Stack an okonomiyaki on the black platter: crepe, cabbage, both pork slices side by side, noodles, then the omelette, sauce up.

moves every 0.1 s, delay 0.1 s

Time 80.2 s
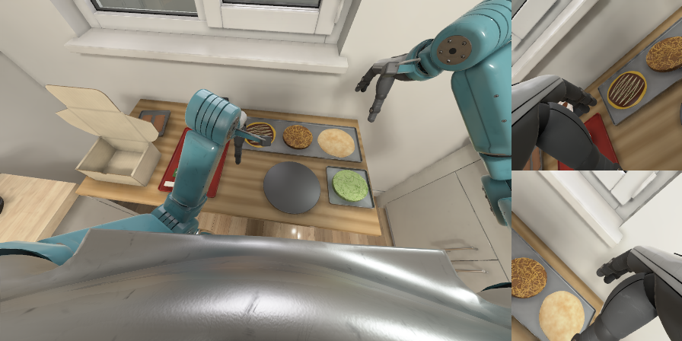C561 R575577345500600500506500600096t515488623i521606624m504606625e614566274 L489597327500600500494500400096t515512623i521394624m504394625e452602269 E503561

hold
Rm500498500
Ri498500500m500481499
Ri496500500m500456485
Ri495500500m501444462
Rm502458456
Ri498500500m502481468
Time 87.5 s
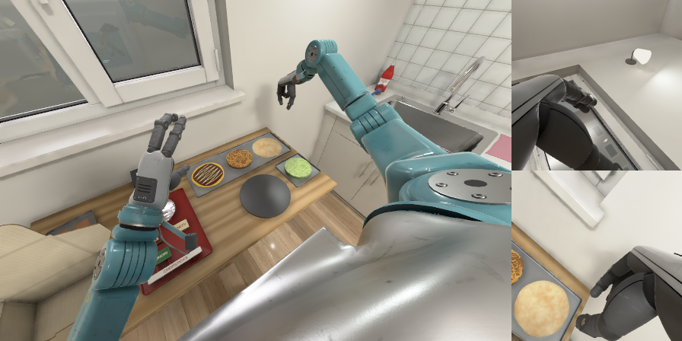C549 R530585415500600500444500583016t515525625i516568625m506544574e572559333 L462559318511520597486597482096t515512623i521394624m504394625e425608210 E466549

R500503500 L500503500
R499509500e499510501 L500508501e502509500
R499515500e498518501 L500515501e503517501
R500520500e498524502 L500520501e504523500
R500524501e499525501 L499524500e507525498
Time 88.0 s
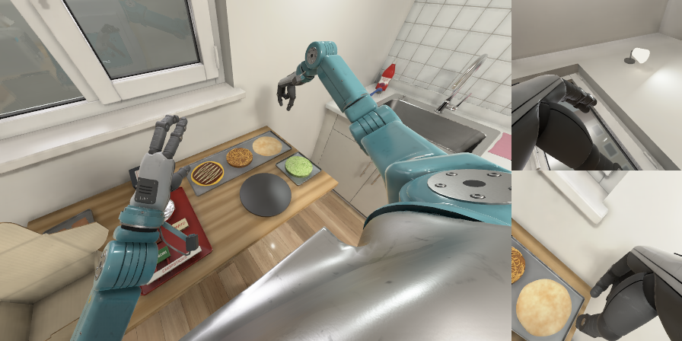C549 R531586414500600500444500583016t515525625i516568625m506544574e572559333 L462560318510520597486597482096t515512623i521394624m504394625e426608209 E466549

R500527500e500527501 L500527500e508526497
R500525500e500526501 L500524500e505525499
R500521500e500524502 L500521500e502523501
R500521500499500500500e500523502 L500521500e501523501
R500522500e501524502 L500522500499500499500e502523501
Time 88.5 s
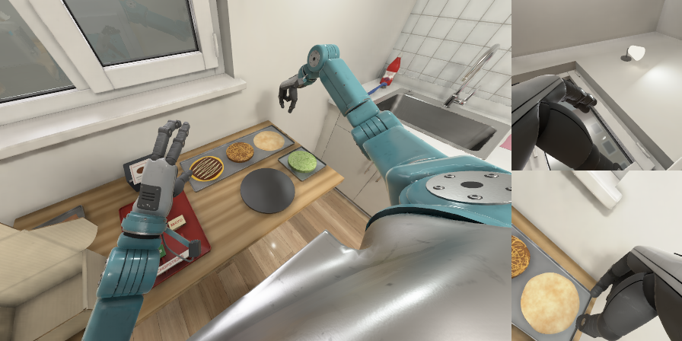C549 R532587412500600500444500583016t515525625i516568625m506544574e574561331 L463561315510520597486597482096t515512623i521394624m504394625e431609206 E466549

R500522501e501524502 L500522500e502524501
R500523500e501525502 L500522500e502524501
R500523500e502525501 L500522500e502524501
R500522500e502525502 L500522500e501523501
R500521500e501524502 L500522500e501523501
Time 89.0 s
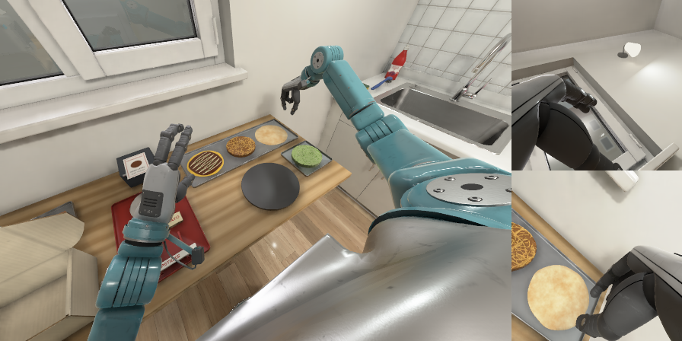C549 R534588409500600499444501583016t515525625i516568625m506544574e576563329 L465561312511521597487597481096t515512623i521394624m504394625e434610203 E466549

R500521500e501524502 L500521500e501523501
R501521500e502524502 L500521500e502523501
R500521500e502524502 L500521500e502523501
R500520500e502524502 L500520500e501523502
R500521500e502524502 L500521500e501523501
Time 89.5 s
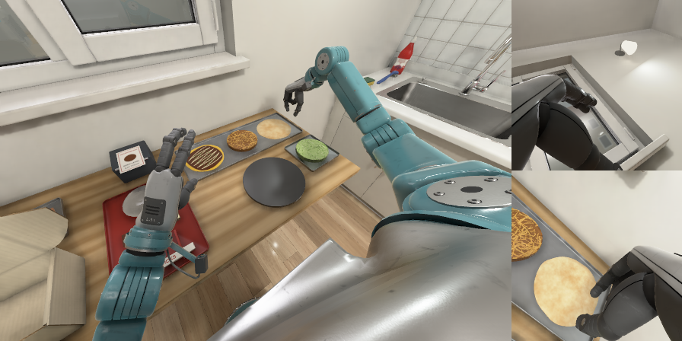C549 R537587406500600499444501583016t515525625i516568625m506544574e579564327 L468561309511521597487597481096t515512623i521394624m504394625e437611200 E466549

R500519500e503523502 L501520500e502523501
R500515499e503522503 L501516499e501522504
R501509499e502517503 L500509499501500501500e500518505
Le501509503
R500500500501500500500
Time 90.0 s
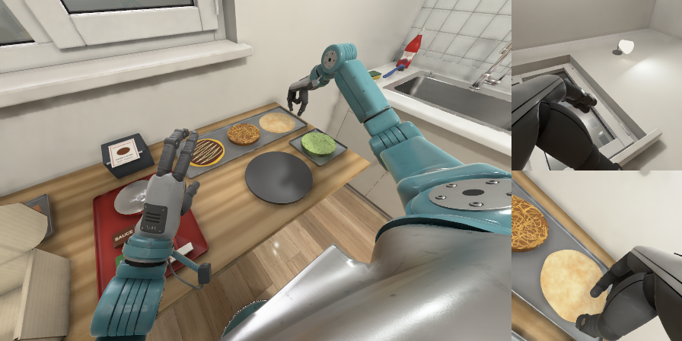C549 R539584402500600500444501583016t515525625i516568625m506544574e583565324 L470558305510520597486597481096t515512623i521394624m504394625e440612198 E466549

hold
hold
hold
hold
R494519507
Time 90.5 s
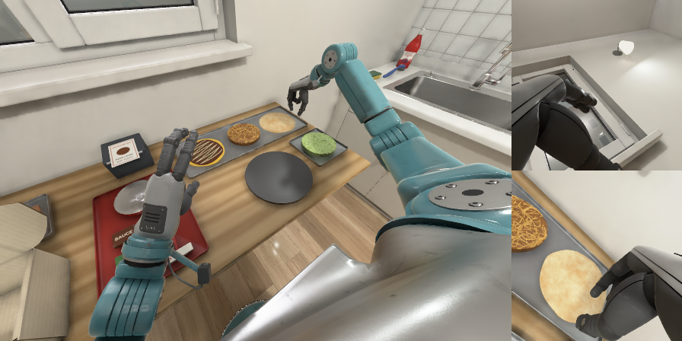C549 R539584402500600500444500583016t515525625i516568625m506544574e583565324 L470558305510520597486597482096t515512623i521394624m504394625e440613198 E466549

R488537514
R486545515499501500500
R489540513
R493530508
R497520504 L501500500
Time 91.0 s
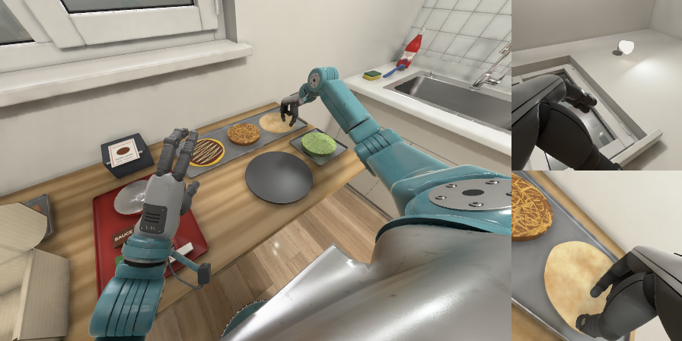C549 R534602408500600499444501583016t515525625i516568625m506544574e576570325 L470558305510520597486597482096t515512623i521394624m504394625e440613198 E466549

R500513501
R500510500
R500507500
R500507500
hold
Ri499501501
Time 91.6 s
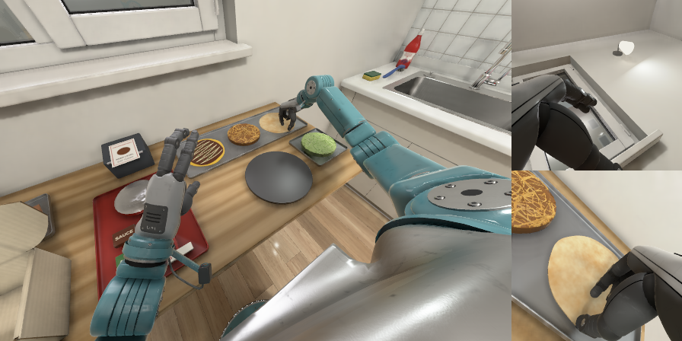C549 R534606409500600500444500583016t515525624i516568625m506544574e575572325 L470558305510520597486597482096t515512623i521394624m504394625e440613199 E466549

Rt501501500
R500506500t501506500i500496500
R500505500i500495500
R500504500i500494500
Rt500501500i500494500
R500504499i501494500
R501503499i501493500
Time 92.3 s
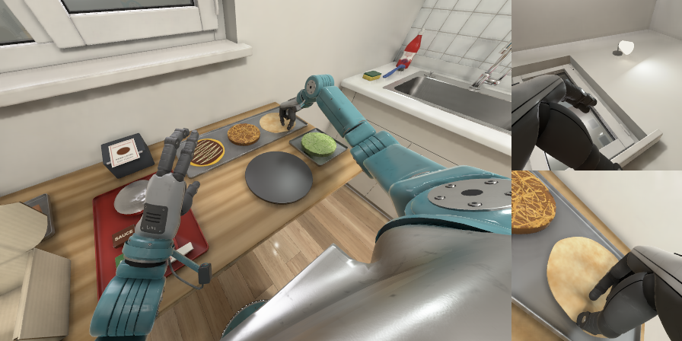C549 R533606409500600500444500583011t515528625i515563626m506544574e575572325 L470558305510520597486597482096t515512623i521394624m504394625e440613198 E466549

R501503499i501493500
Ri501492499
Ri501492499
Ri501492499
Ri501494499
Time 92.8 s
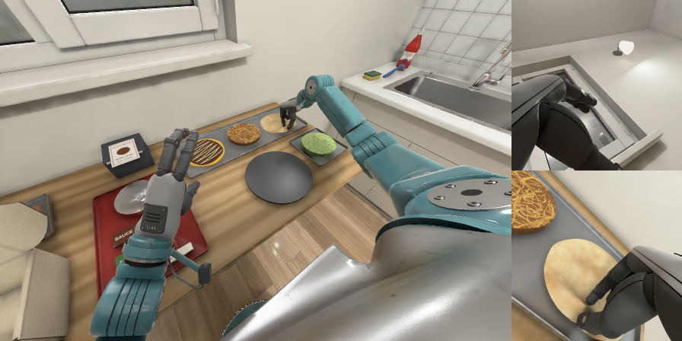C549 R533606409500600500444500583007t515528625i516555626m506544574e575572325 L470558305510520597486597482096t515512623i521394624m504394625e440613198 E466549

Rt500502499i500497499
Rt501507499i501495499m500500499
Rt501511498i501492497m500500497
R500501500t501512497i502490496
R500499500t501512497i502491496m500500497
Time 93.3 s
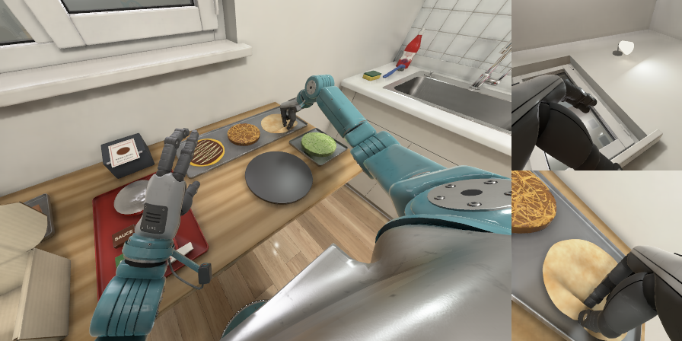C549 R534606409500600500444500583000t515531624i517547624m506544573e575572325 L470558305510520597486597482096t515512623i521394624m504394625e440613198 E466549

R500495500m500500497
R500488500t501513497m500500497
R499478501i501491496m500500497
R497470503m500500497
R496464505m500500497
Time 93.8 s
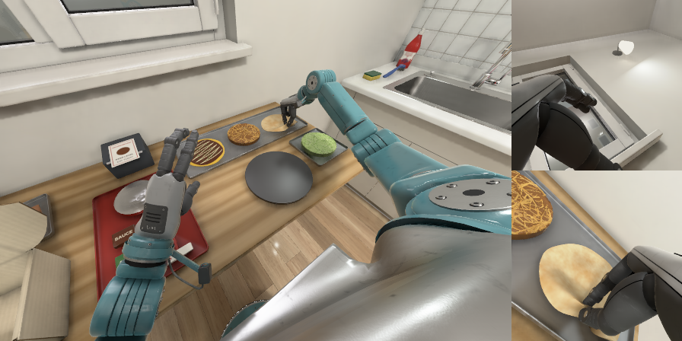C549 R534601408500600500444500583000t516533624i519548625m506544568e575570326 L470558305510520597486597482096t515512623i521394624m504394625e440613198 E466549

R496460506m500500497
R496459507m500500497
R496459507
R495459506m500501498
R495459506
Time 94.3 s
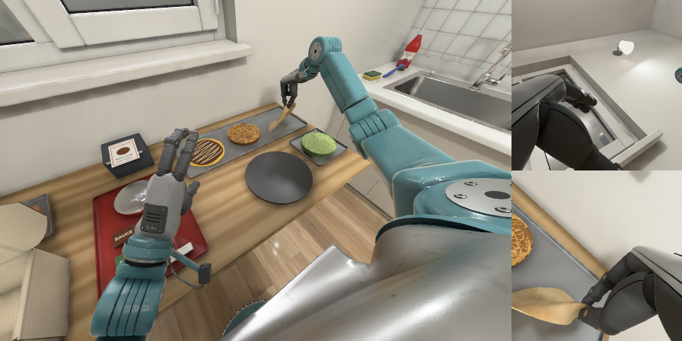C549 R531581412500600500444500583000t516534624i520548625m506544564e570560332 L470558305510520597486597482096t515512623i521394624m504394625e440613198 E466549

R497468505
R499484503
hold
hold
hold
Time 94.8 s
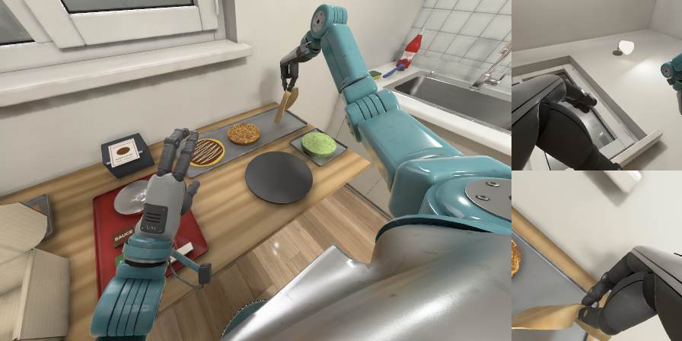C549 R530568414500600499444500583000t516534624i520548625m506545563e565552335 L470558305510520597486597482096t515512623i521394624m504394625e440613198 E466549

hold
hold
hold
R498500496500498500500
R491500478500489500500
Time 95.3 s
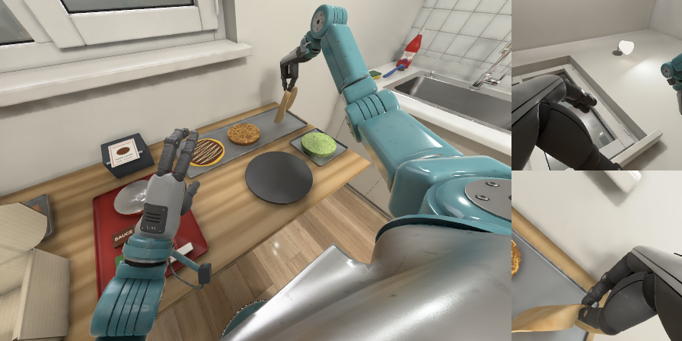C549 R530568414500600500444500583000t516534624i520548625m506545563e565552335 L470558305510520597486597482096t515512623i521394624m504394625e440613198 E466549

R483500459500479500500
R479500448500474500500
R478500446499473501500
R477501445499472501500
R477500446499472500500
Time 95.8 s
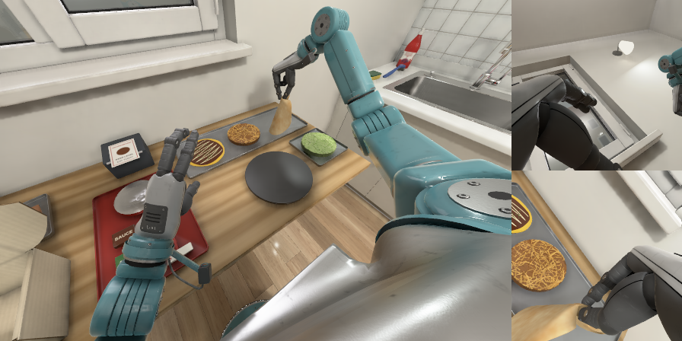C549 R522568394500600500420500560000t516534624i520548625m506545563e572560331 L470558305510520597486597482096t515512623i521394624m504394625e440613198 E466549

R478500446499473500500
R478500446499473500500e502508496
R478500446499472500500e505502498
R478500446499473500500e503500499
R478500448499476500500e503497500
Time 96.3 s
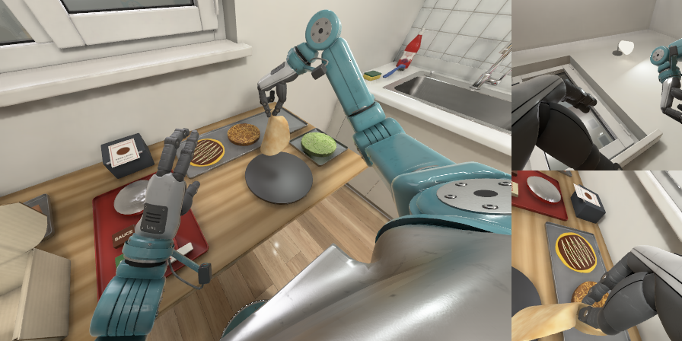C549 R510568366500600501401500515000t516534624i520548625m506545563e574565328 L470558305510520597486597482096t515512623i521394624m504394625e440613198 E466549

R479500450499479500500e499499501
R482501453499484500500
R485505459498487501500
R496514472498491501500
R507523486499494500500
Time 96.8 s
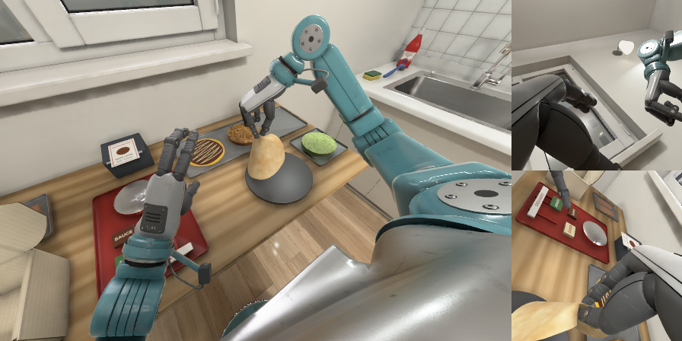C549 R501569341500600500402500481000t516534624i520548625m506545563e574566328 L470558305510520597486597482096t515512623i521394624m504394625e440613198 E466549

R515525497
R517524503
R519522505
R519520505
R519519505
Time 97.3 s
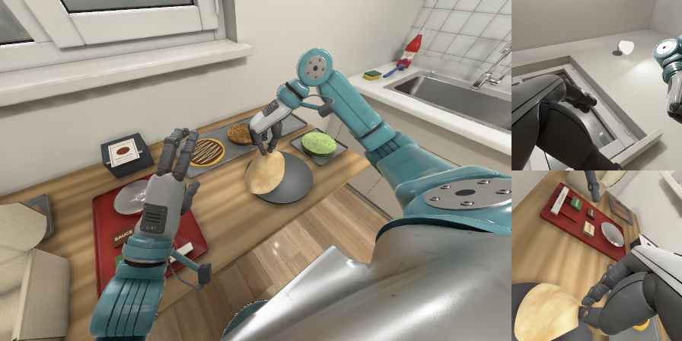C549 R507581339500600499403500476000t516534624i520548625m506545563e584570322 L470558305510520597486597482096t515512623i521394624m504394625e440613198 E466549

R519518505
R519517505
R518517505
R518516505
R518516504
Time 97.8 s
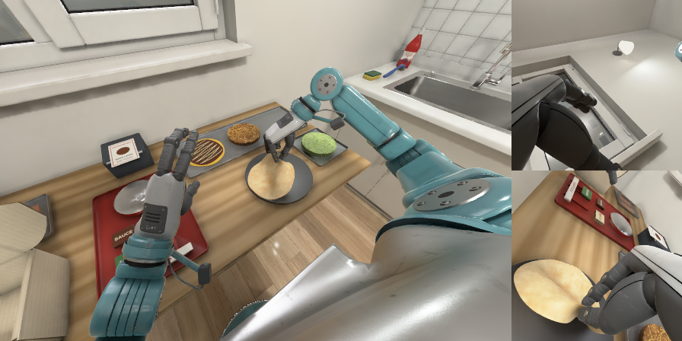C549 R517590341500600499403500476000t516534624i520548625m506545563e594571315 L470558305510520597486597482096t515512623i521394624m504394625e440613198 E466549

R517515504
R516514504
R515513504
R515514504
R515514504
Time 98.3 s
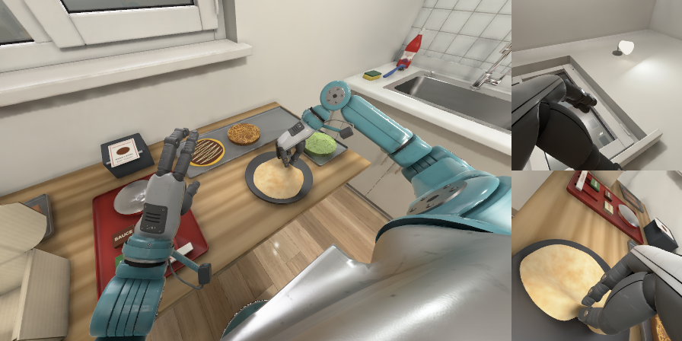C549 R526598343500600499403500476000t516534624i520548625m506545563e600570309 L470558305510520597486597482096t515512623i521394624m504394625e440613198 E466549

R514513503
R509508502
hold
hold
R500500500
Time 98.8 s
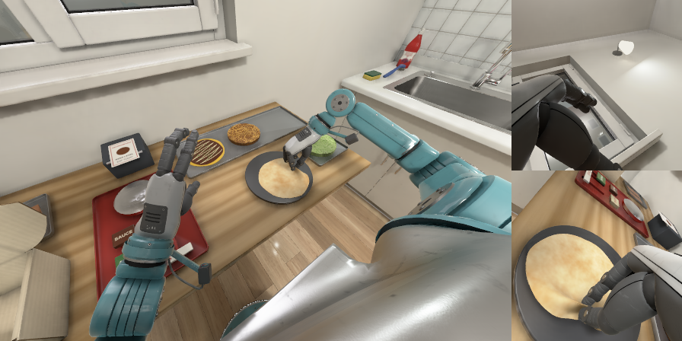C549 R531603345500600499403500476000t516534624i520548625m506545563e603571306 L470558305510520597486597482096t515512623i521394624m504394625e440613198 E466549

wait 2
R500499500t500510497i499490496
Rt500504499i498498499m500499504
R500499500t499496500i497512501m500500507
Rt499492500i496522502m500499510
R500499500t500491500i495525501m500499508
R500497500t500494500i497513499
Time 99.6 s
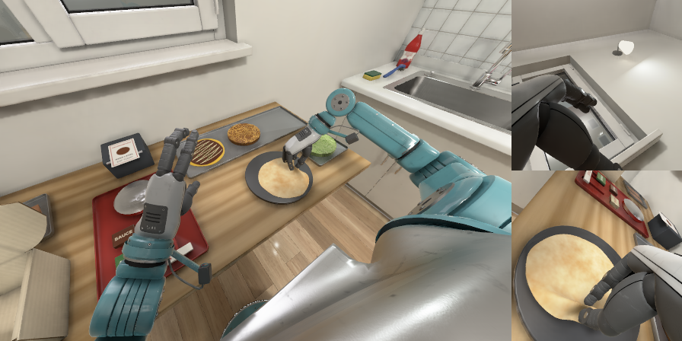C549 R531603345501600500403500476005t515531624i518557626m506544569e603571306 L470558305510520597486597482096t515512623i521394624m504394625e440613198 E466549

R500491500t500498500i499503499m500500502
R502483500i500498499
R508472502
R514463504i500499500
R519459505
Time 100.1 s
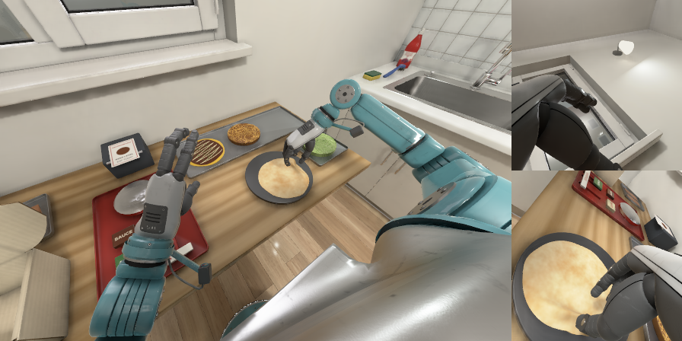C549 R533595345501600500403500476016t515525624i515569625m506543574e604568307 L470558305510520597486597482096t515512623i521394624m504394625e440613198 E466549

R520461505
R513475503
hold
R500499500
hold
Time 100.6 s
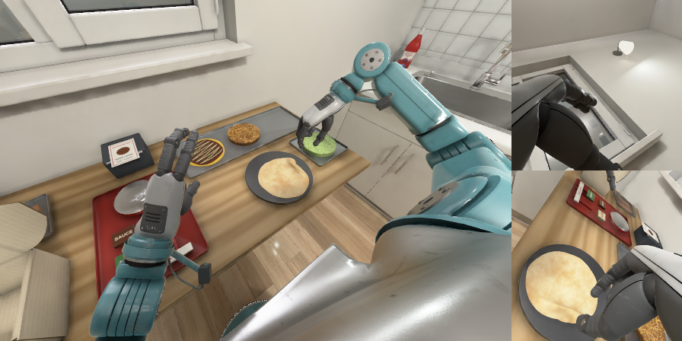C549 R540580347500600500403500476016t515525624i515569625m506543574e606561309 L470558305510520597486597482096t515512623i521394624m504394625e440613198 E466549

hold
R515502516500502500500t500496500i500504500
R530503532500505500500
R537503539500506500500
R537503539500506500500
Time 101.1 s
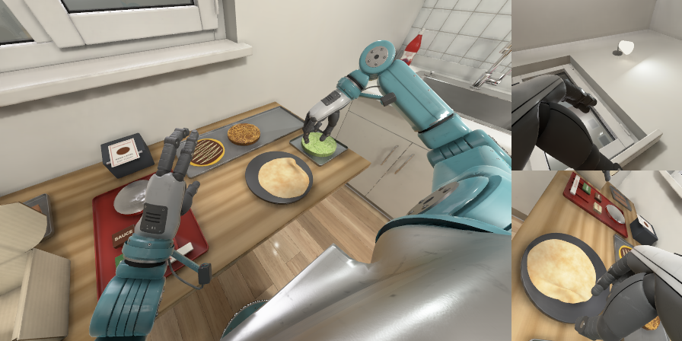C549 R548581355500600499402500480021t515522624i515572625m506544574e606560309 L470558305510520597486597482096t515512623i521394624m504394625e440613198 E466549

R537503539501506500500
R537503540501506499500
R537502540501507499500
R535502538501506499500
R522502524500504499500
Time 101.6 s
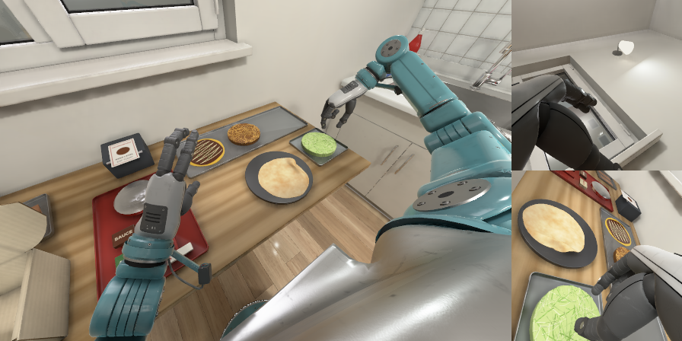C549 R567582375500600499400500491022t515521624i515573625m506544574e603554314 L470558305510520597486597482096t515512623i521394624m504394625e440613198 E466549

hold
R501500501
hold
hold
hold
R492514500
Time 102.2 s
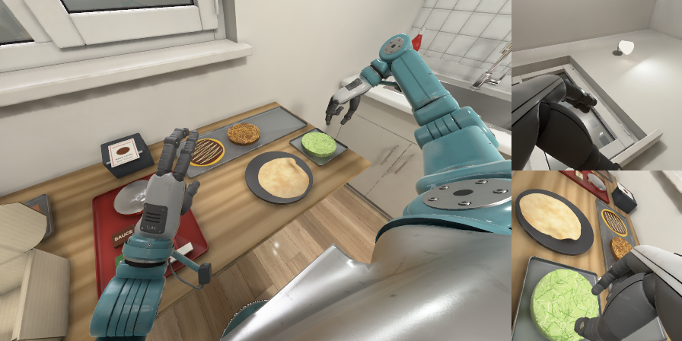C549 R571583379500600499400500494022t515521624i515573625m506544574e599553318 L470558305510520597486597482096t515512623i521394624m504394625e440613198 E466549

R484528499501499501500
R480535499
R482534500
R485530500
R490525499
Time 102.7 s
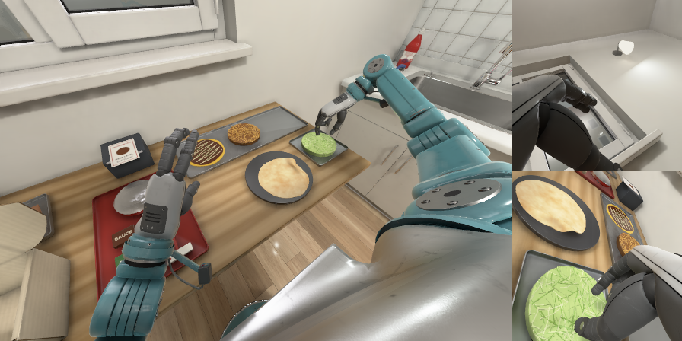C549 R564595379500600500400500493022t515521624i515573625m506544574e598559317 L470558305510520597486597482096t515512623i521394624m504394625e440613198 E466549

R495519500
R498513500
R499507500
hold
Rt501500500
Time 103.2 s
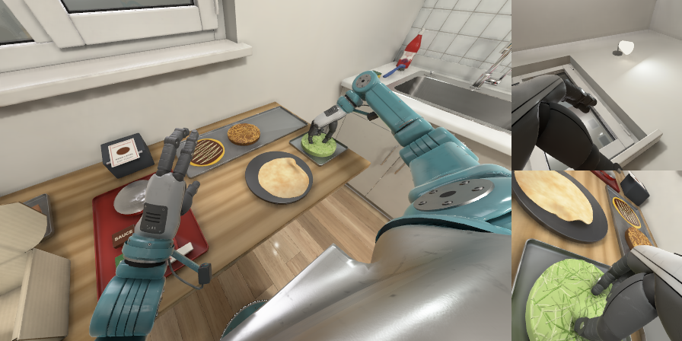C549 R561604379500600500400500493022t515521624i515572625m506544574e597563316 L470558305510520597486597482096t515512623i521394624m504394625e440613198 E466549

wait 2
R501502500t500505500i500495500
R501503500
Ri500495500
Rt500504500i500495500
Rt500504500i500495500
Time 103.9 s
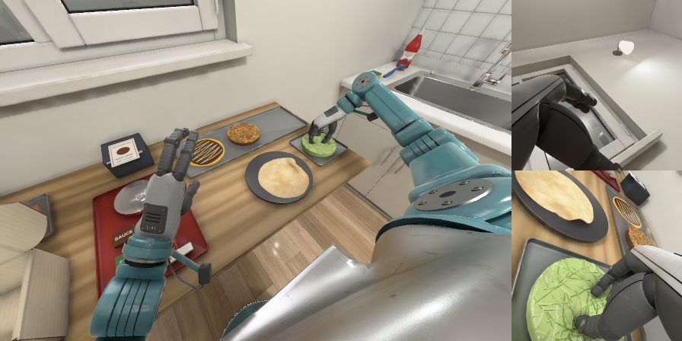C549 R561604379499600500400499493017t515524624i515569626m506544574e597563316 L470558305510520597486597482096t515512623i521394624m504394625e440613198 E466549

Rt500505500i500494500
Rt500505500i500493500
Rt500506500i501493500
Rt500506500i501492500
Rt500507499i501491499
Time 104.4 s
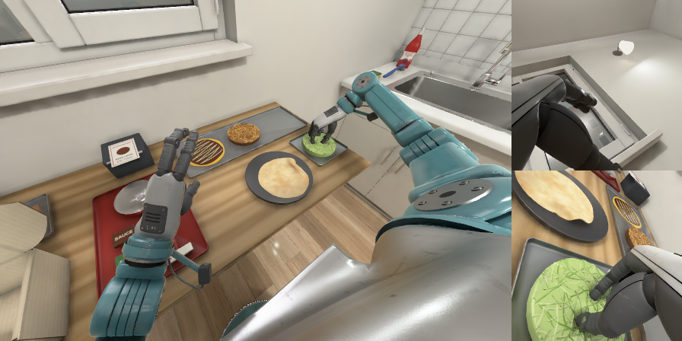C549 R561604379499600500400499493011t515527625i515563627m506544574e597563316 L470558305510520597486597482096t515512623i521394624m504394625e440613198 E466549

Rt500507499i501490499
Rt500508499i501493499
Rt501506499i502492498
Rt501511497i502488496m500500497
Rt501514496i502485495
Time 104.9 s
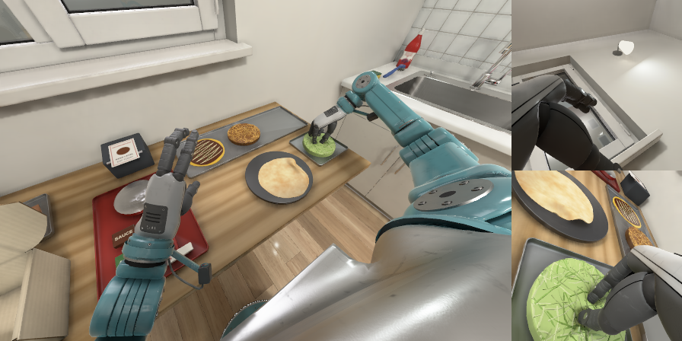C549 R561604379499600500400499493004t515531625i516557626m506544574e597563316 L470558305510520597486597482096t515512623i521394624m504394625e440613198 E466549

Rm500500497
R500499500m500500497
R500495500m500500497
R501490500m500500497
R501483500m500500497
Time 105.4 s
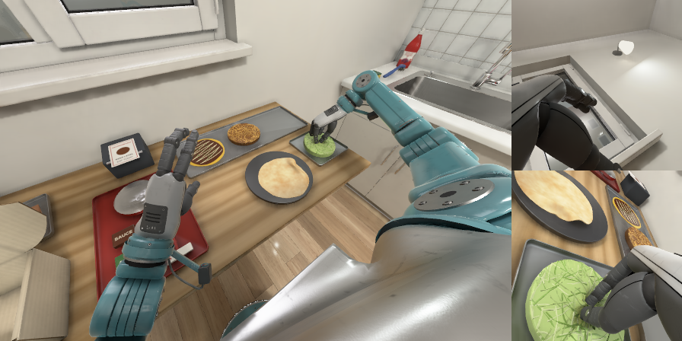C549 R561603379500600500400500493000t515536624i517551625m506544569e597563316 L470558305510520597486597482096t515512623i521394624m504394625e440613198 E466549

R500473500i502491496m500500497
R500464500m500500497
R500459500m500500497
R500460500499501499500i501491497
R500475500m500501498
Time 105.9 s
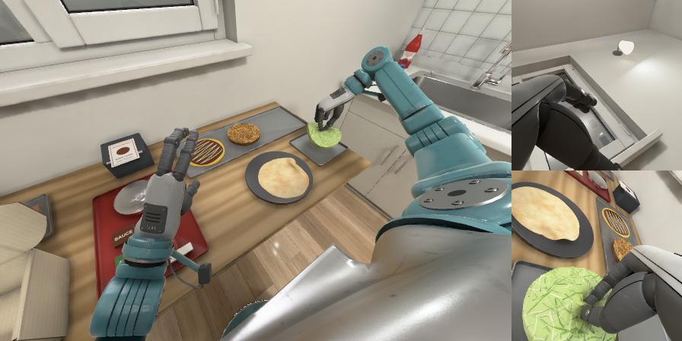C549 R561587379500600500400500493000t514536624i517551625m506544565e598558318 L470558305510520597486597482096t515512623i521394624m504394625e440613198 E466549

R500491500
hold
Rt502510497
hold
hold
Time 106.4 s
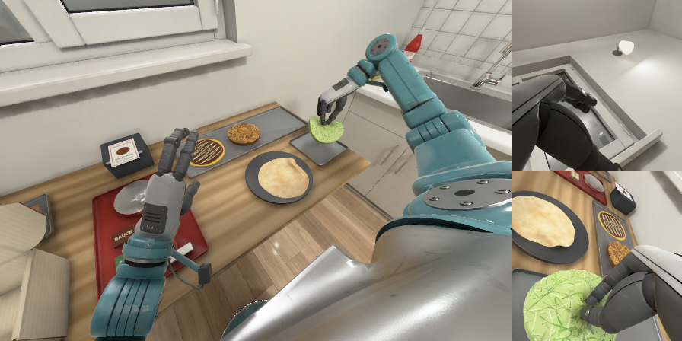C549 R561583379501600499400501494000t515536624i517551625m506545563e597556319 L470558305510520597486597482096t515512623i521394624m504394625e440613198 E466549

hold
hold
R484500484500495500500
R468500467500491500500
R460499459500489500500e512504488
